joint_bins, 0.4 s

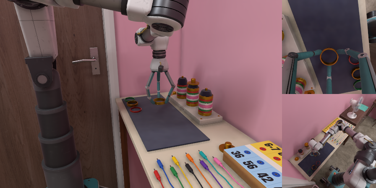R joints 78 25 -104 111 72 -77 -46, 477 0 67, 0 0 -100, -71 71 0, 53, tips 0 -32 199, 29 17 199, -28 17 199. Torso joints 428. Base. Camera 170 -869 416, 23 92 -32, 97 -25 -4

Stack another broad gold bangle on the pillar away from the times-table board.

141 94 145 70 154 115 100 55 128 128 128 128 128 128 128 128 128 128 128 128 128
